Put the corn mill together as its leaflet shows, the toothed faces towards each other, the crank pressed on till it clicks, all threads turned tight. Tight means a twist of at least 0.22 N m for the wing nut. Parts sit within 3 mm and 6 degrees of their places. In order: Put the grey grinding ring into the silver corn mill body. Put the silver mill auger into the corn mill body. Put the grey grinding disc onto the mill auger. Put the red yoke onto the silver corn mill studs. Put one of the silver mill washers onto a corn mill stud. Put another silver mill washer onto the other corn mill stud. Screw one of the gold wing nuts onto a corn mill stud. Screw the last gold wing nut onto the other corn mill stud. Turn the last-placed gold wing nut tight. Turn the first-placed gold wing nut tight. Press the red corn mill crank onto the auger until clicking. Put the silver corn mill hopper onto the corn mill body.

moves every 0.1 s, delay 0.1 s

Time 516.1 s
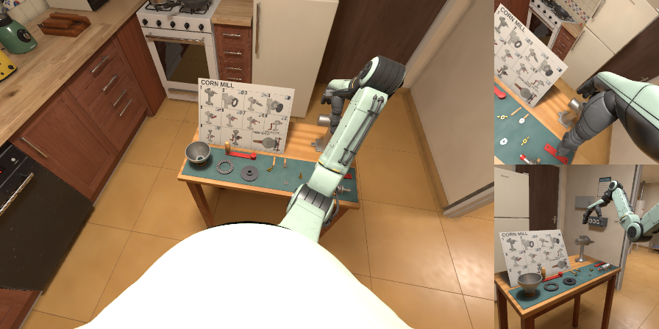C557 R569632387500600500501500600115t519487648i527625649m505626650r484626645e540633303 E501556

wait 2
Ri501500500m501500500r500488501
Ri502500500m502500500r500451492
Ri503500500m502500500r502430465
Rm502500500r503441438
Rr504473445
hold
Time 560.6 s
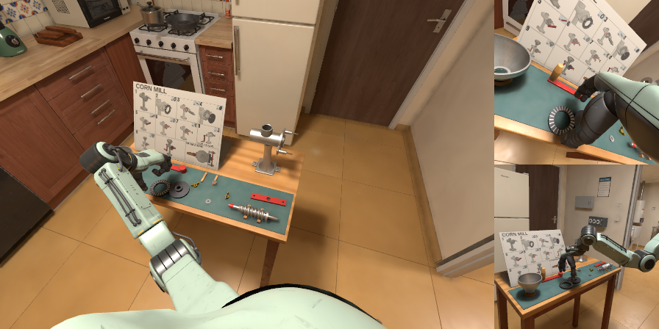C549 R414665376500600500547500588088t519503649i531610650m508610650r487549580e459639289 E531549

R500507500
R500515500
R501522499
R501525499
R500522500
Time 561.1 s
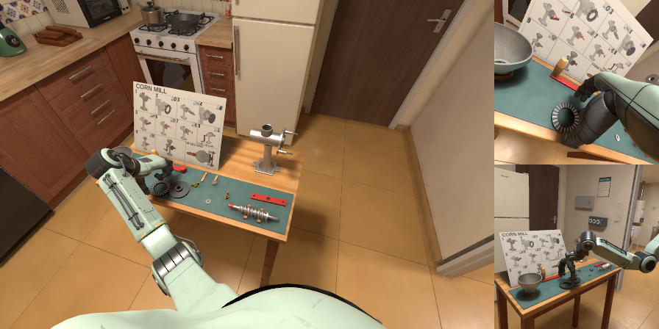C549 R414674376500600500547500588088t519503649i531610650m508610650r487549580e460641287 E531549

R500516500
R500511500
R501507500
R501504500
hold
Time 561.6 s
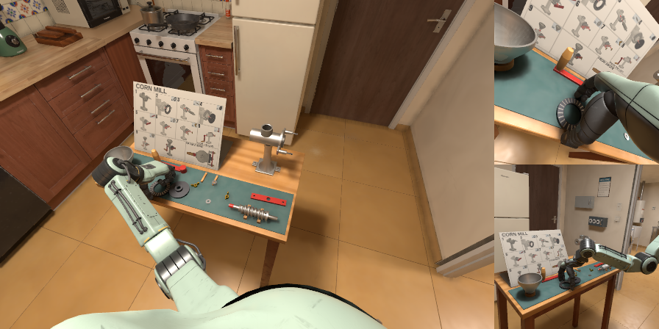C549 R414679376500600500547500588088t519503649i531610650m508610650r487549580e461642286 E531549

hold
R498501496
R496501492500500500500
R495502489501500500500m500498500
R494502490502500499500
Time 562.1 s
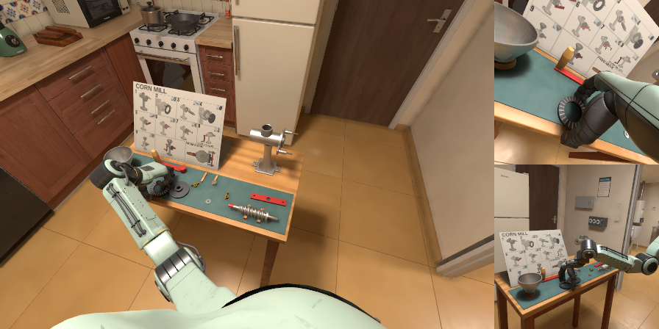C549 R413679374500600502547498588089t519503649i531611649m508612650r487549580e461643284 E531549

R496502493
R498503497501500499500m501497500
R499503499502500499500i500497501
Rm501497501
Ri500497501
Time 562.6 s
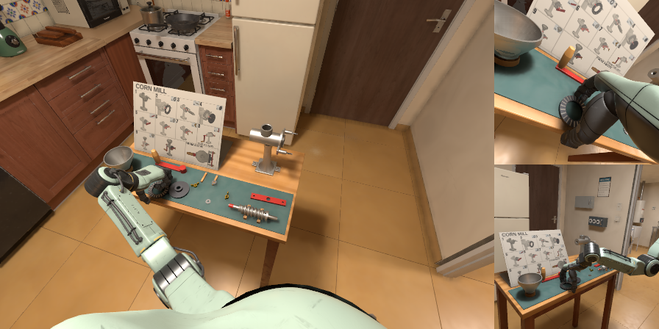C549 R412680372503600506547494588089t519503649i531611650m508611650r487549580e460644282 E531549

R499502499m500497501
hold
Ri500497500
Rm500496500
hold
Ri499497500
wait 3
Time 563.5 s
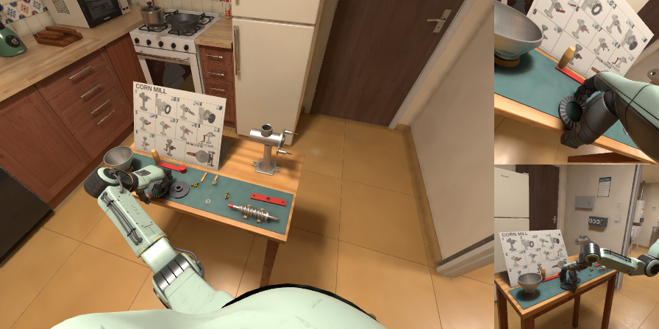C549 R412680372503600506547493588088t519503649i530609650m508610650r487549580e460644282 E531549

Rt500504500i500499500m500496500
Rt500506500i501500500m500495500
hold
Rt500505500
Rt500505500i500499500
R500502499t500505500
Rt500504500m501500500
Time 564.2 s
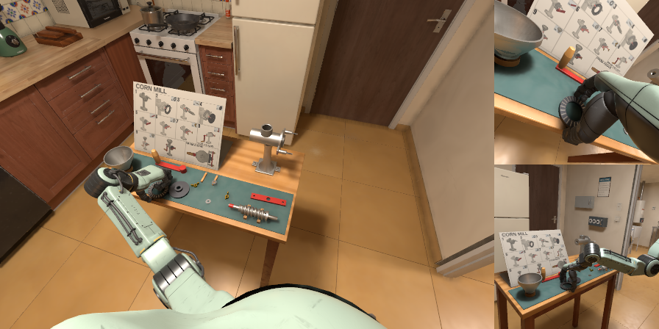C549 R412680372503600506547493588079t520512649i531609650m508610650r487549580e460644282 E531549

Rt500504500
Rt500504500
Rt500504500
Rm500499500
Rt500504500i499496500m500496500
Rt501518498i499488501m500489500r500500497
Rt502532494i498481501m500482499r500500496
Rt503536492i498479500m499480498
Rt503537491i498478499m499481497r500500497
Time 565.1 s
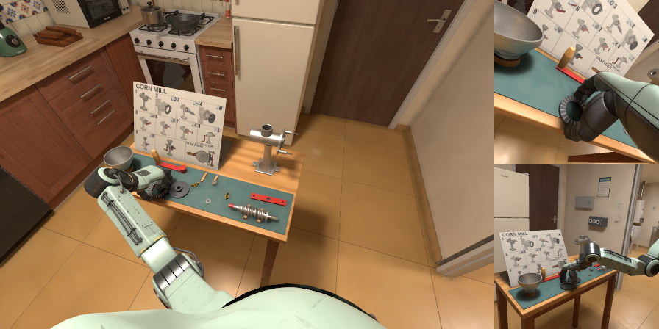C549 R412680372503600506547494588071t519518649i531608650m508608650r487549576e460644282 E531549

R501502500i498477499r500500497
Rr500500497
Ri498478499m501482498r500501497
R501501500t503537491r500501497
R501500500
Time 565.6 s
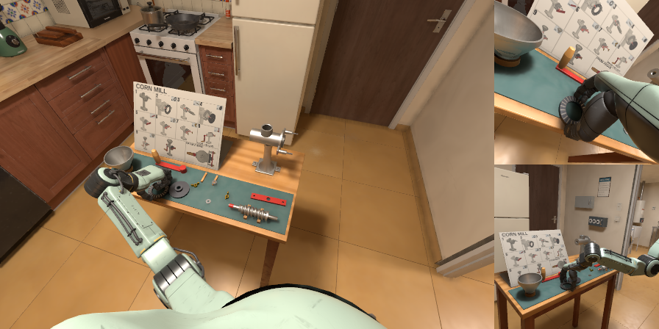C549 R412680372503600506547494588070t520518649i531608650m508607649r487550571e461644282 E531549

R500499500r500501497
R500498500
R501496501i499485499m500483497r500501498
R501488502
R503478501
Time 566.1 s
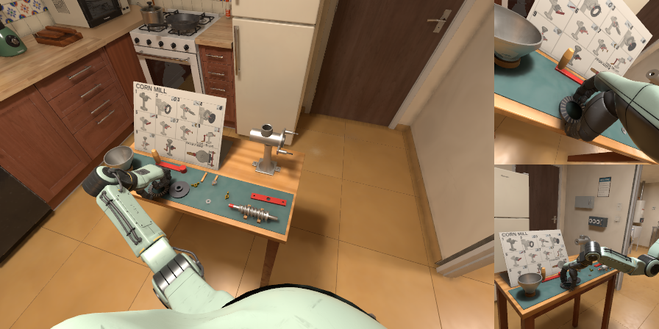C549 R412677372503600505546494588064t520521648i531602650m508606650r487551568e460644282 E531549

R507470499500501501500
R518473497501502504500
R536482496501504509500
R549491496501506511500
R554493495501506512500
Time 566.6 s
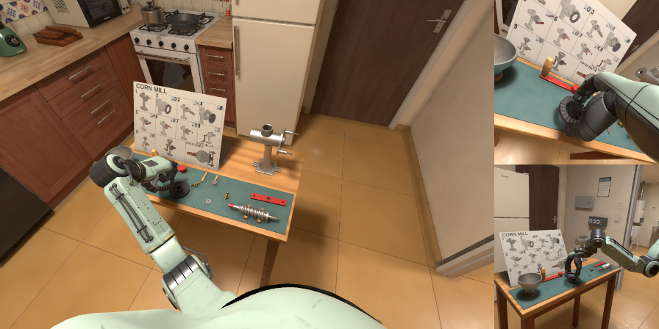C549 R426665371491599507552499585064t519521648i531602650m508606650r487551568e469649281 E531549

R555494494501506512500
R554494494501506511500
R553494494501506510500
R553494493500506510500
R553494493500505511500
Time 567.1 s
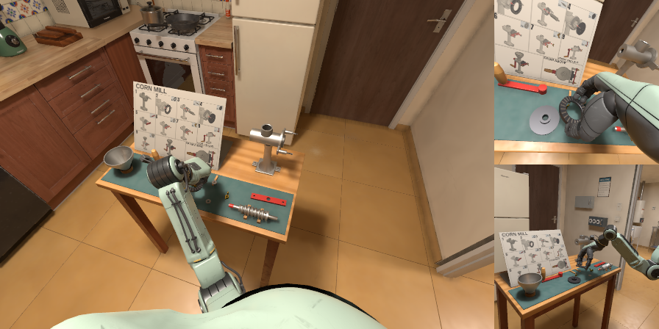C549 R455662367470595511560510579064t519521648i531602650m508606650r487551568e488659274 E531549

R553493494501505511500
R553492494501505510500
R553492494501505510500
R552493494501505511500
R551493495500505511500
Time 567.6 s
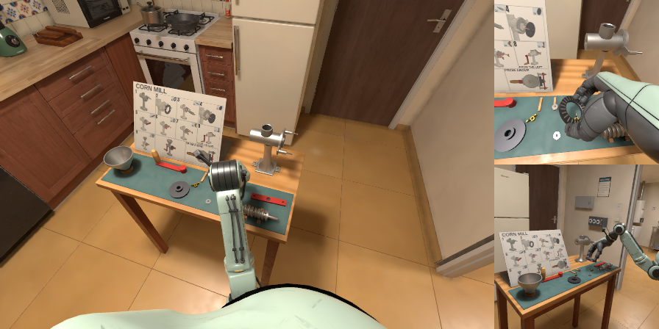C549 R484658364451586517564522574064t519521648i531602650m508606650r487551568e503663267 E531549

R550492496500505510500
R549492496500505510500
R550492497501505511500
R550492498501505511500
R550492499500505511500
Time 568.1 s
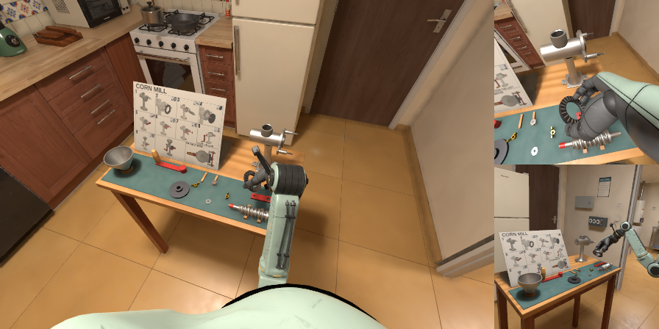C549 R511653363435573523564536568064t519521648i531602650m508606650r487551568e515663266 E531549

R551491502499506512500
R552490504499506513500
R550490507500506514500
R548490511499507515500
R542490516499507516500
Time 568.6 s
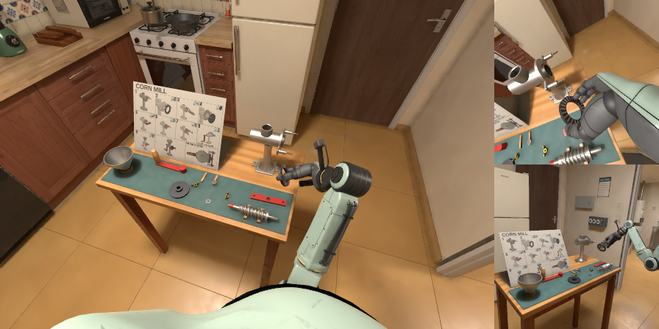C549 R538647366421553530559554560064t519522648i531603650m508606650r487551568e530658273 E531549

R535490521499507516500
R527491527498507515500
R518492532497507515500
R508493537497507515500
R500494540497507513500
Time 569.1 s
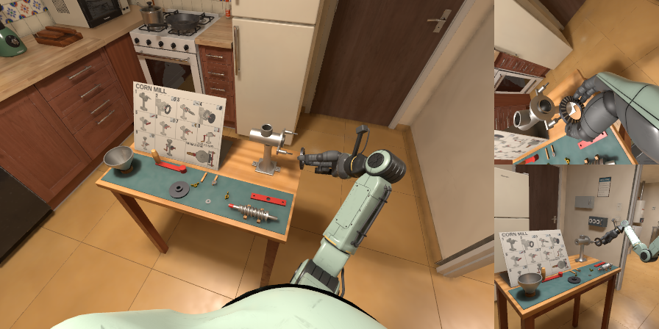C549 R551641383412528538545573551064t519522648i531603650m508607650r487551568e542649284 E531549

R494495535497505510500
R490497526498504507500
R488498514
R488499506
R493499502500501500500
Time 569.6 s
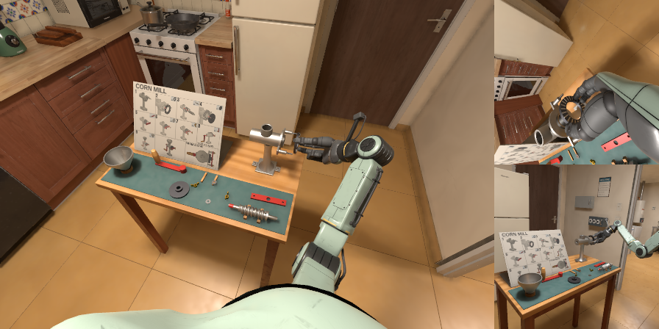C549 R547639395411519542539579546064t519522648i531603650m508607650r487551568e542645290 E531549

hold
hold
hold
hold
R493500501500498499500
R487500503499497498500
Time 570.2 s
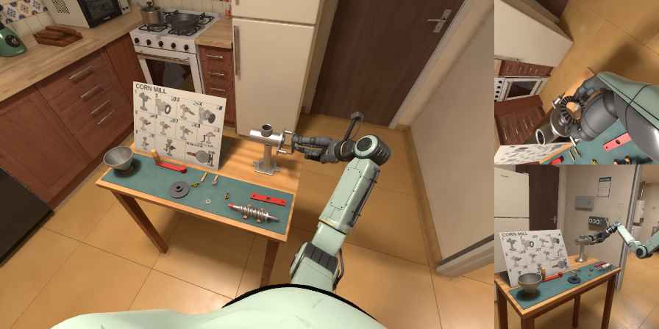C549 R546639396411519542539580546064t519522648i531603650m508607650r487551568e541645290 E531549

R484500505499497497500
R484499505499497497500
R487499504
R492499503t505532492i498484499m499481497r500501499
R496500501
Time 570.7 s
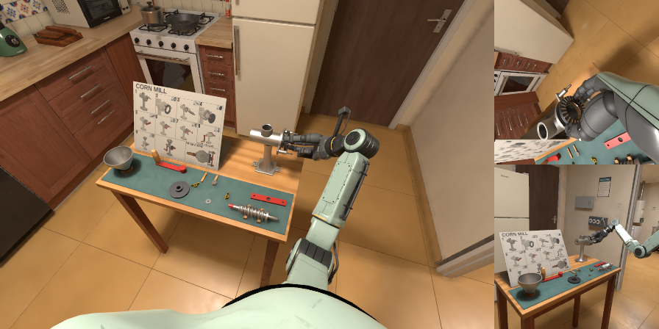C549 R538639398410523538540579546064t519522648i531603650m508607650r487551568e538645293 E531549

R497502500
R498503500501500502500
R499502500
R500502500500500502500t502532492
R499502501501500503500
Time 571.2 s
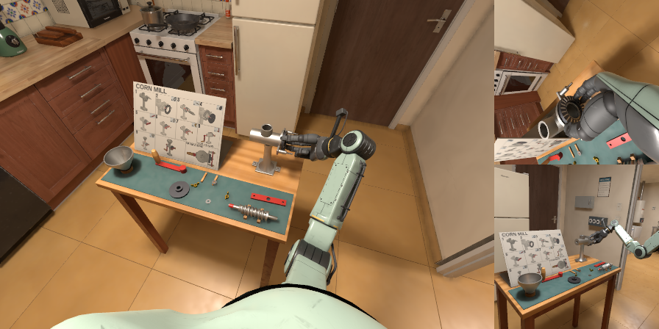C549 R537640398410521538538579547064t521522648i530603650m507606650r487552567e538646292 E531549

R499502501501500503500
R499502501501500503500
R499502501501500503500t501532492m501482497
R498501500500500503500
R498501501500500502500
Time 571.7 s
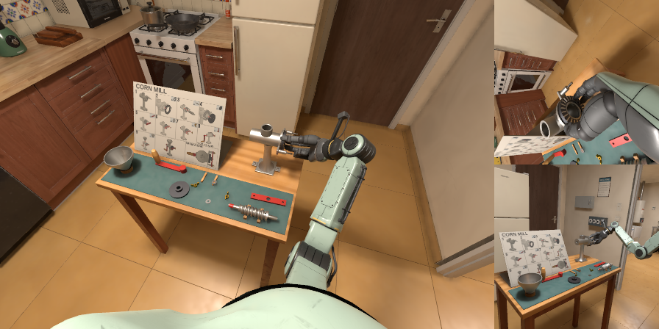C549 R536640398409514538533580549064t521522648i531603650m508606650r487552567e538646291 E531549

R498501501501500502500
R497501501
hold
R497500501
R497500501500500500500t501532492i499484499
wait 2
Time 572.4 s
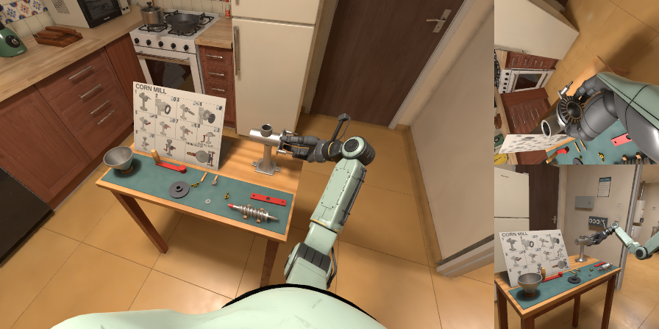C549 R536640399408511538531581550064t520522648i531603650m508607650r487552567e538647290 E531549

Rt500516497i499492500m500490499
R496501502t501500500i499500500m499500500
R495501502t500499500i500501500m500501500
hold
R495501502t500499500i500502500m500502500
hold
Rt500495500i500507500m500507500r500500501
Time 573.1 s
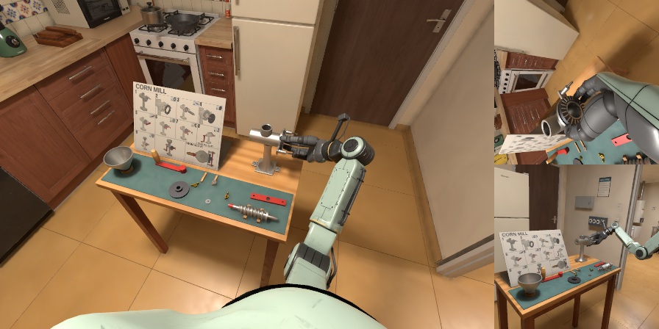C549 R536640399409512539531581550067t520519648i531604650m508608650r487552567e537647291 E531549

R495501502t500487500i500512500m500511500r500498505
Rt500479500i500518499m501515500r500498506
Rt500481500i500519498r500499506
Rt500490500i500508499m500504500r500499507
R502499499i500498500m500499500r500499506
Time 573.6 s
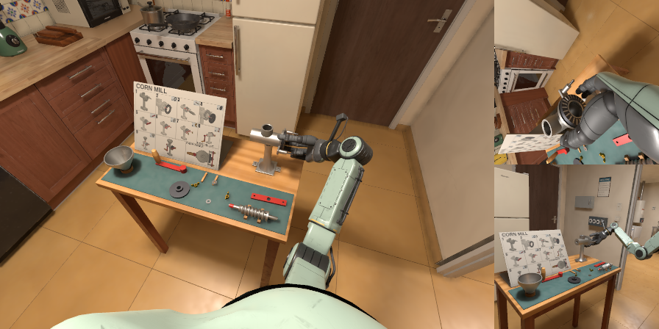C549 R535641399408512538531581550109t519497648i531626649m508624650r487550575e537647290 E531549

Ri500493501m500497500r500499504
Rt500501500i500495501m500497500r500499502
Ri500497500m500497500
R501500500t500503500i500497500m500499500
R507500497t500506500i500495500m500496500
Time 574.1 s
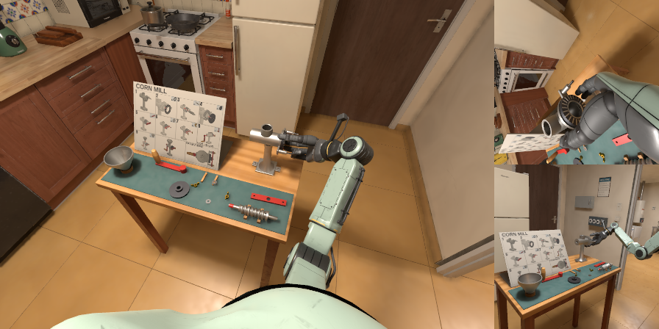C549 R535640399408511538531581550101t519498648i530617650m508620650r487548580e538647290 E531549

R514500495t500509500i500493500m500493500
R523500492t500510500i500491500m500490500
R529500489501499500500t500511500i500489500m500489500
R526501485501497496500t500511500i500489500m500489500
R517504481501496491500t500510500i500489500m500489500
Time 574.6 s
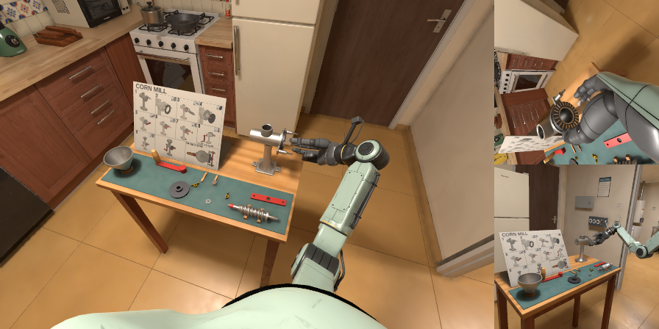C549 R547641393408513537532580551072t519513649i530603650m508606650r487548580e543645289 E531549

R502506480503495487500t500503500i500490500m500490500
R491507481503494485500t500502500i500495500m500494500
R486507482503493484500t500502500i500496500m500495500
R485507483503493484500t500501500i500499500m500499500
R485506483503493484500t501511499i500493499m500494499r500501498
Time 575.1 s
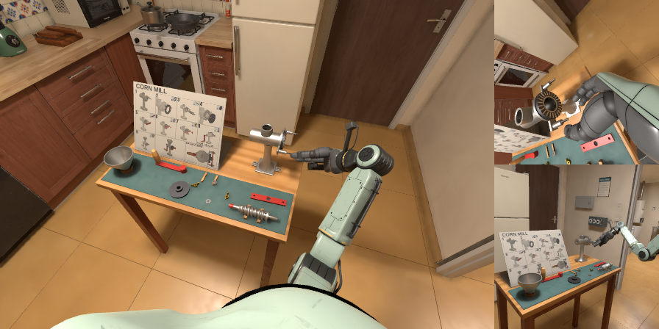C549 R544646382412538528547565560056t519519649i530593650m508595650r487548580e538650284 E531549

R485505483503493484500t500501500i500499500m500497500r500501500
R485506483502492484500t500506500i500497500m500496500r500500499
R484506484502492484500t499495501i500503501m500501501r500499501
R484505484503493485500i500502500m500501500
R483505484503493485500t500496500r500500501
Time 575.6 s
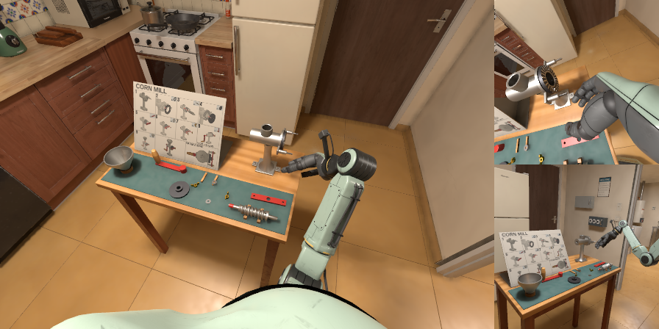C549 R536650372424562520556545570052t519521649i530592650m508592650r487548579e530656278 E531549

R483505485502493484500
R483504485502493484500
R483504485503493485500
R482505485503492485500
R482504485502492484500
